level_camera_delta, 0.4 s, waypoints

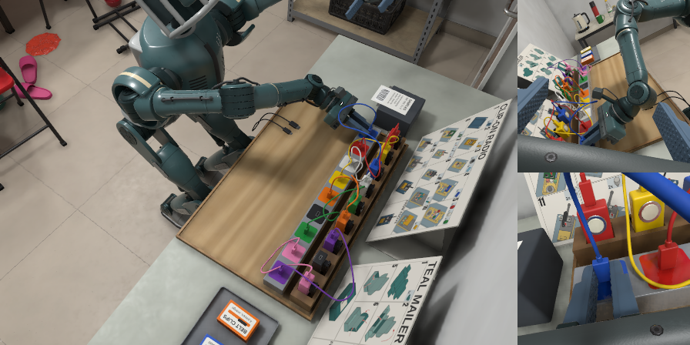R 323 1021 824, 80 33 -51, -54 1 -84, 15. L 302 777 1054, -58 19 -79, -56 61 56, 110. Base. Camera 1081, 0 84 55, 100 0 0

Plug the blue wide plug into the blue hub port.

R500499500500500500515 L500500500500500500500 B500500500
